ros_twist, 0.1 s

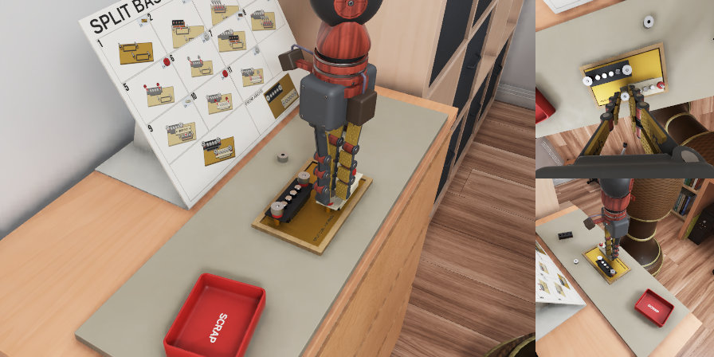R 598 209 845, -1 0 -100, -41 -91 0, 15. Camera 481 786 1335, 26 -73 -63, -94 -34 0

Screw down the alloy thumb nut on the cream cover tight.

twist: {linear: {x: 0.000, y: 0.000, z: 0.000}, angular: {x: -0.01, y: 0.01, z: -2.23}}
gripper: {position: 0.007}
